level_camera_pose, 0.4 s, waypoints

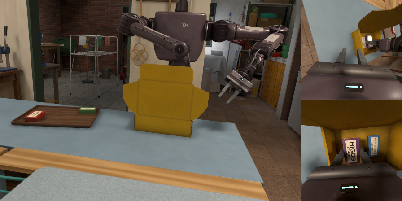R 128 322 1003, -6 97 -25, -98 0 20, 49. L 336 242 986, -64 72 -27, -75 -50 42, 33. Base. Camera 1200, 1 26 96, 100 -6 0
R532580501494597475402500520049 L584561497436572473425450542033 B500500500

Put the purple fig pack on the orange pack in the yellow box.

R532589501495597474402500520047
